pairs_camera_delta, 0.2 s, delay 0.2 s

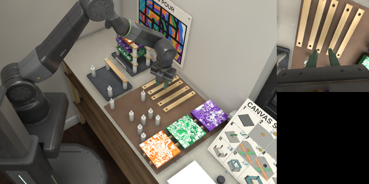R 113 -34 1337, -1 63 78, 86 40 -31, 31. Base. Camera 1919, 0 -63 -78

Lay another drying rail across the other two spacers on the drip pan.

position x=+59 y=+37 z=-5 rotation rx=+0.0 ry=+10.9 rz=+13.1 | base forward=+0 left=+0 turn_left=+0.0
